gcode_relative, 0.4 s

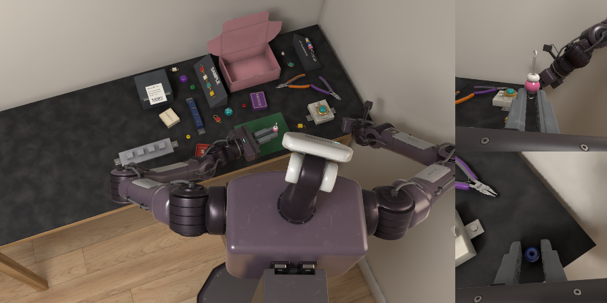R 603 -335 18, 66 -10 -74, -14 -99 0, 24. L 482 -15 142, 42 -91 4, -91 -42 0, 11. Base. Camera -279 158 1521, 45 -1 -90, 1 -100 2

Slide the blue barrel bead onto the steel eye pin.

T1 G91 G1 X0.1 Y0.1 Z-0.6 A0.1 B0.1 C0.0 S13.1
T2 G91 G1 X0.0 Y0.0 Z0.0 A0.0 B0.0 C0.0 S0.0
